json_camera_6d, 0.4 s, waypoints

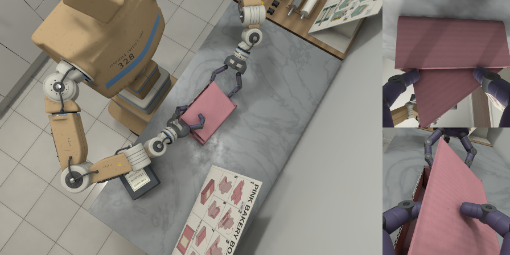R 23 -66 973, 64 -58 51, 76 56 -33, 28, tips 0 -21 128, 0 24 130. L 127 -159 1031, -43 79 43, 85 52 -10, 68, tips 0 43 145, 0 -42 145. Base. Camera 1068, 0 -19 -98
{"right": {"position": [0.023, -0.066, 0.973], "rotation": [0.091, -0.597, -0.797, 0.763, 0.557, -0.330], "gripper": 0.028, "thumb": [0.000, -0.021, 0.128], "index": [0.000, 0.024, 0.130]}, "left": {"position": [0.127, -0.159, 1.031], "rotation": [0.309, -0.321, 0.895, 0.846, 0.523, -0.104], "gripper": 0.068, "thumb": [0.000, 0.043, 0.145], "index": [0.000, -0.042, 0.145]}, "base": [0.000, 0.000, 0.000]}

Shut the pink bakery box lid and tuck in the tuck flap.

{"right": {"position": [0.023, -0.067, 0.976], "rotation": [0.100, -0.591, -0.800, 0.767, 0.559, -0.317], "gripper": 0.030, "thumb": [0.000, -0.023, 0.128], "index": [0.000, 0.024, 0.130]}, "left": {"position": [0.127, -0.159, 1.031], "rotation": [0.306, -0.320, 0.897, 0.847, 0.522, -0.102], "gripper": 0.065, "thumb": [0.000, 0.043, 0.145], "index": [0.000, -0.039, 0.145]}, "base": [0.000, 0.000, 0.000]}
